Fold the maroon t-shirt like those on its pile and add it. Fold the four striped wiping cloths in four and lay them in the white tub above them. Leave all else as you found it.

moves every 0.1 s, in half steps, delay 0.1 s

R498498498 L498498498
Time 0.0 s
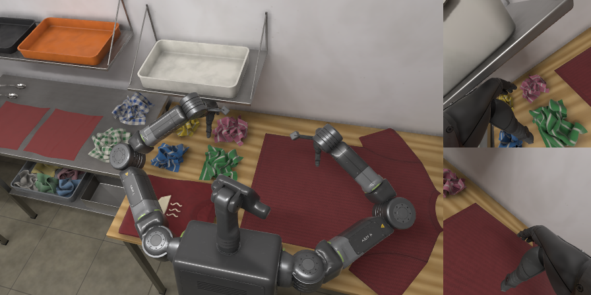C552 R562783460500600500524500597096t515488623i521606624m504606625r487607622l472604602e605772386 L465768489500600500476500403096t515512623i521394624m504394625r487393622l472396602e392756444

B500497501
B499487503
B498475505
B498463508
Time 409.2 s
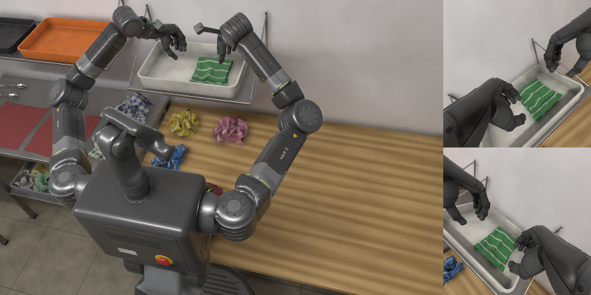C552 R480699501476597509501491600030t515524624i521569625m504570625r488570622l472573610e535698422 L444699511525597495450508414030t514476624i521430626m504430626r487430622l472428610e360696462

hold
hold
R514498484500502504500t500499500i500501500r500501500 L490500492502498502500
R528500470500502508500t500498500m500501500l500501500e534508474 L478500488502492504500t501501500i500499500m500499500r500499500l500499500
R549502453500504512500i500501500r500501500 L462502481502486504500
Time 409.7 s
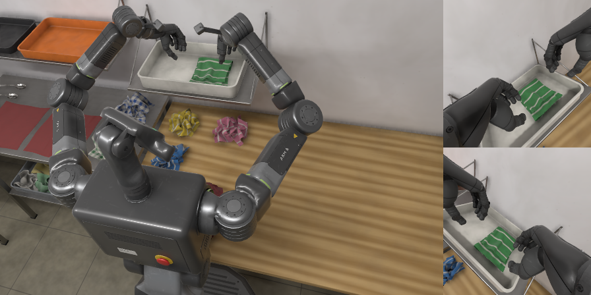C552 R482699500474596509502491600031t515524624i521570625m504570625r488570622l472573610e538699420 L443699511525597496450509414030t514476624i521430626m504430626r487430622l472428610e358697461

R563504441500504516500i500501500m500502500r500501500l500501500 L452502475502484506500t500502500i500499500
R571504435502506518500i500501500r500501500 L444502473504482508500
R571506435500504518500t500498500i500502500r500502500l500502500 L444504475504480508500i500499500m500499500r500499500l500499500
R571506437500504516500 L444506475502480508500t500501500
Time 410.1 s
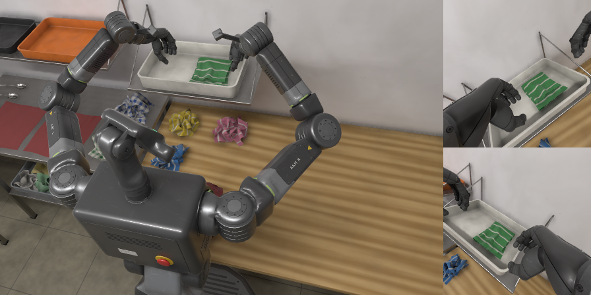C552 R494700489465593511506491599034t515523624i521571625m504572625r488572622l472574610e550706408 L433700506521598500460509409033t515477624i521429626m504429626r487429622l472427610e350697459

R571506437500504518500m500501500 L444504477502482508500i500499500
R569506437500506518500 L444504475502482508500
R569506435500506518500t500499500i500501500m500502500r500501500l500501500 L444504475502480508500t500501500i500499500m500499500r500499500l500499500e462492481
R569506435500504516500 L442504475502480508500
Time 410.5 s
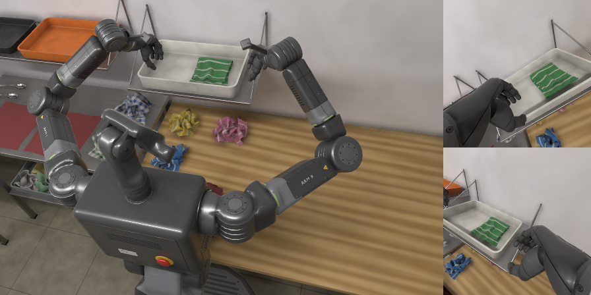C552 R507701477454588512511492599036t515521624i521573625m504573625r488573622l472575610e561712393 L422701502516599504472509404034t515478624i521428626m504429626r487428622l472426610e342697455

R567506437500504516500t500498500i500501500r500501500l500501500 L444502475502482506500
R557506447500504514500i500501500 L452504479502486506500
R541502463500504512500 L466502486502490504500
R520500480 L482500492500494502500
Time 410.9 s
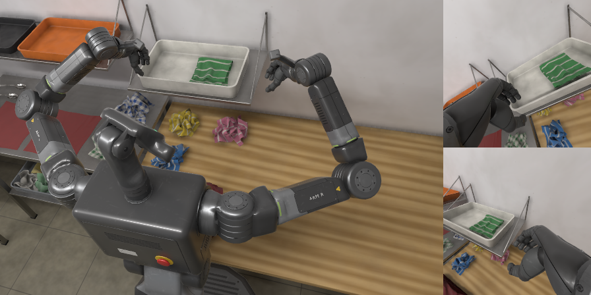C552 R520702466446583514515493599039t515520624i521574625m504574625r488574622l472576610e567714377 L412702498511599507483509402036t515478624i521428626m504428626r487427622l472425610e336696451

R506500492500500502500
hold
L498498500
hold
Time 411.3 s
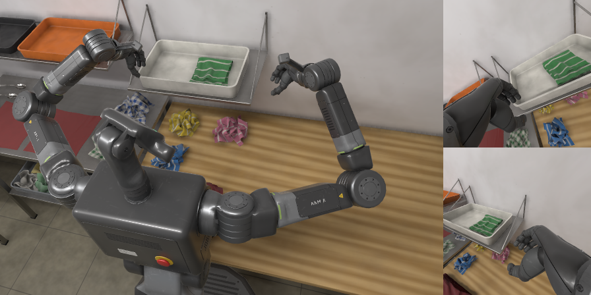C552 R521703465444582514515493599040t515519624i521574625m504574625r488574622l472576610e567714376 L411702498510599507485509401036t515478624i521428626m504428626r487427622l472425610e336696451

hold
hold
R498496498 L496498498
hold
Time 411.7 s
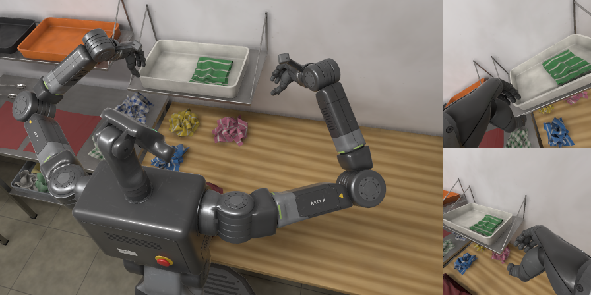C552 R521703465444582514515493599040t515519624i521574625m504574625r488574622l472576610e567714376 L411702498510599507485509402036t515478624i521428626m504428626r487427622l472425610e336696451

hold
hold
hold
B495493499
B487481498
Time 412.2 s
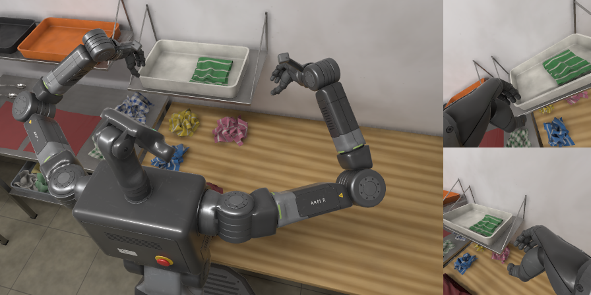C552 R521703465444582514515493599040t515519624i521574625m504574625r488574622l472576610e568714375 L411703498510599507485508402036t515478624i521428626m504428626r487427622l472425610e337696450

B479469497
L514490482502500502500 B473459495
B469454494
B468453494
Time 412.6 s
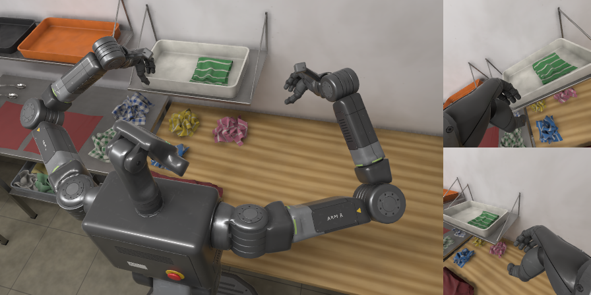C552 R536702448444582515516493598040t515519624i521574625m504574625r488574622l472576610e581714357 L426702482510599507483509402036t515478624i521428626m504428626r487427622l472425610e351696438

B471457495
B477466496
B485478497
B493490499
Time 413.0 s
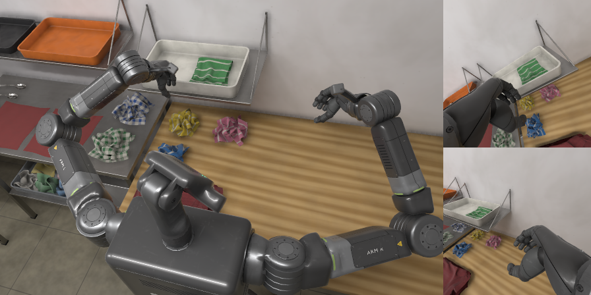C552 R550702431444581516518493598040t515519624i521574625m504574625r488574622l472576610e593714343 L441702467510599508482509402036t515478624i521428626m504428626r487427622l472425610e363697424

hold
L494504510
hold
hold
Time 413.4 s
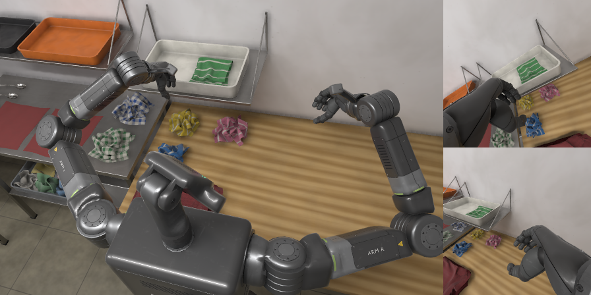C552 R548703434445582515517493598040t515519624i521574625m504574625r488574622l472576610e593714343 L439703470510599507483508402036t515478624i521428626m504428626r487427622l472425610e364697424

hold
hold
hold
hold
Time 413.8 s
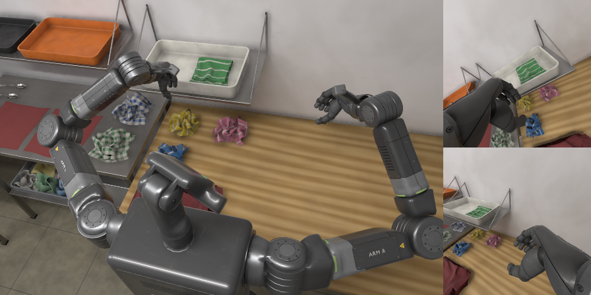C552 R550703432444582516518493598040t515519624i521574625m504574625r488574622l472576610e593714342 L440702468510599507482509402036t515478624i521428626m504428626r487427622l472425610e364696424

hold
hold
hold
R500502496 L498502496
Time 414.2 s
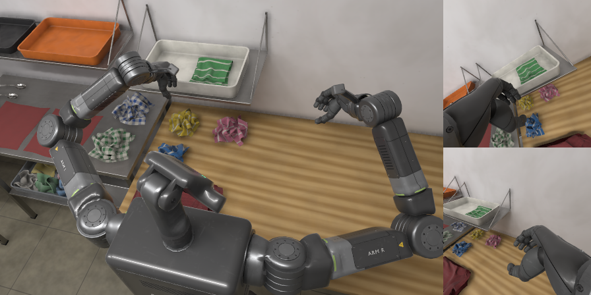C552 R550703433445582516518493598040t515519624i521574625m504574625r488574622l472576610e593714343 L440703469510599507482509402036t515478624i521428626m504428626r487427622l472425610e364696424

R500510496e498518504 L498510496e506524504
R498522498e498534508 L498522498e510540508
R496532500e498546512 L500534500e512552510
R498540500e498552510 L498540500e510558510
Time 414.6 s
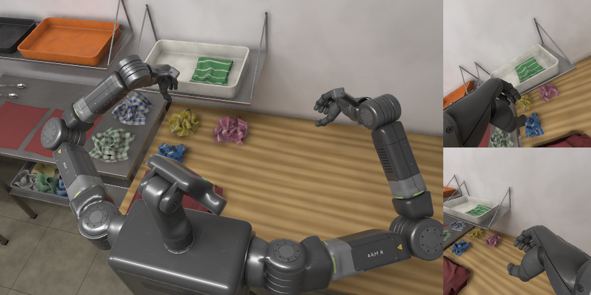C552 R550707433445582516518493598040t515519624i521574625m504574625r488574622l472576610e593720343 L440707469510599507482509402036t515478624i521428626m504428626r487427622l472425610e365703425

R498548498e498556506 L498550498e508564510
R498556498e500556500 L498554498e506564508
R498550498e502552502 L498550498e506558508
R500548498e502552506 L500548500e506558510
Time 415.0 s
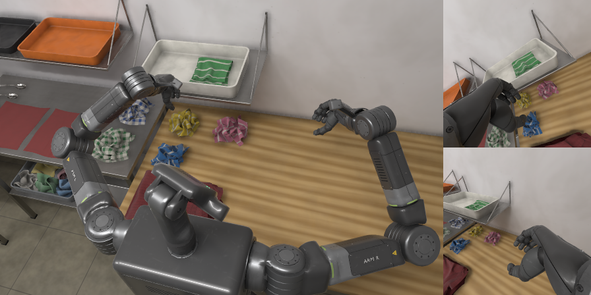C552 R550718433445582516518493598040t515519624i521574625m504574625r488574622l472576610e593731344 L440717469510599507482509402036t515478624i521428626m504428626r487427622l472425610e366715426

R500548498e502556508 L500550498e508560510
R498550500e502556508 L498550500e508562512
R498548500498500500500e502554510 L498546500498500500500e508558512
R498546500e502552508 L498548500e506556512
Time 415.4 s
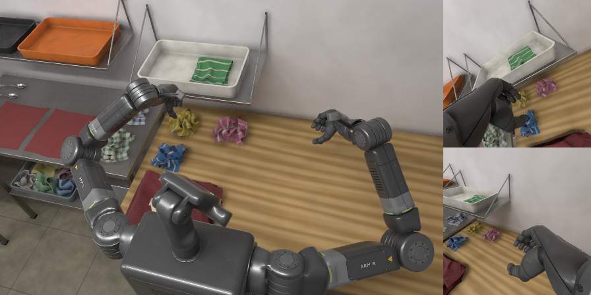C552 R550728433445582515518493598040t515519624i521574625m504574625r488574622l472576610e593742345 L440728469510599507482508402036t515478624i521428626m504428626r487427622l472425610e368727429

R498544500e502552508 L498546498e506554512
R498544498e504552506 L498546498e506556512
R500546498e504554506 L500546498e506558514
R500544498e504552506 L500544498e508556514
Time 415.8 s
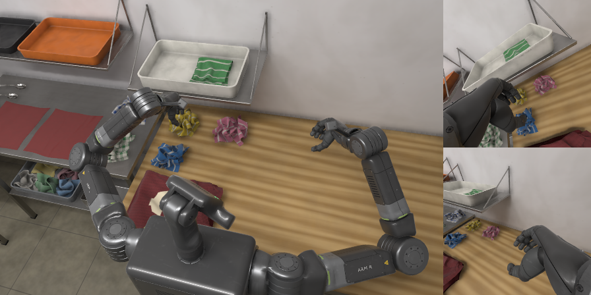C552 R550737433445582515518494598040t515519624i521574625m504574625r488574622l472576610e594752347 L440737469510599506482508402036t515478624i521428626m504428626r487427622l472425610e369739431

R498542500e504548506 L498542498e506550514
R498542500e506548506 L498542500e506550514
R498544498e506552508 L498546500e506556516
R498544498e506554510 L498546498e510558518
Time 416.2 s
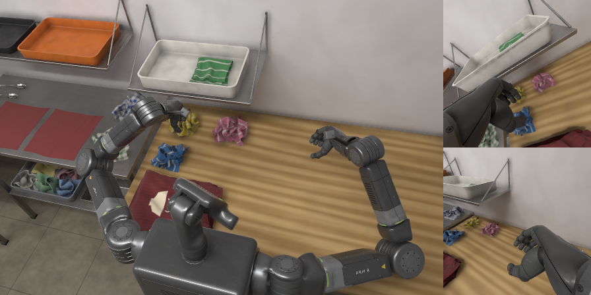C552 R550746433445582515518494598040t515519624i521574625m504574625r488574622l472576610e595762348 L440746469510599506482508402036t515478624i521428626m504428626r487427622l472425610e370749434

R498544498e506554508 L500544498e510556518
R498542498e506552508 L498542498e508554518
R498540496e506550508 L498540498e508552518
R498540496e506550510 L498540496e510552520
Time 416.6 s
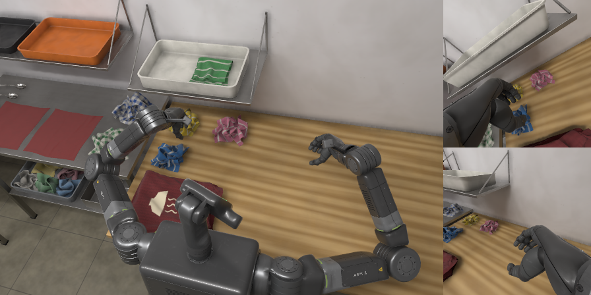C552 R550755433445582515518494598040t515519624i521574625m504574625r488574622l472576610e596772350 L440755469510599506482508402036t515478624i521428626m504428626r487427622l472425610e371760437

R498540498e508550510 L498540496e510552520
R498540498e508552512 L498540496e508548520
R498534498e508550516 L498534498e504540520
R498524496e508544520 L498524496e502530518
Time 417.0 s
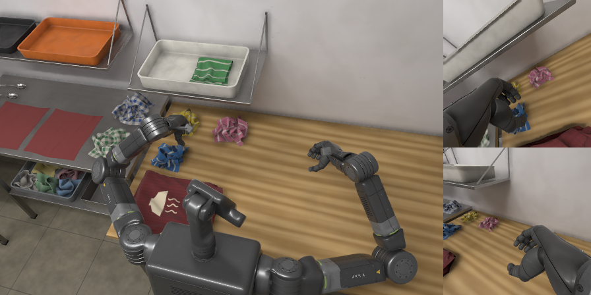C552 R550763433445582515518494598040t515519624i521574625m504574625r488574622l472576610e597782352 L440763469510599506482508402036t515478624i521428626m504428626r487427622l472425610e372770441

R498512494502500500500e504530514 L496514496502500500500e500516512
L496502494
R498496494
hold
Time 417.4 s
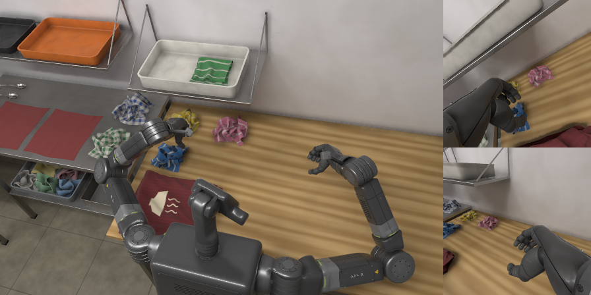C552 R550765432445582516518493598040t515519624i521574625m504574625r488574622l472576610e598786354 L440764468510599507482509402036t515478624i521428626m504428626r487427622l472425610e372772443

R498502500 L500502500
hold
hold
L484524510500500502500t500499500i500501500m500501500r500501500l500501500e466504482
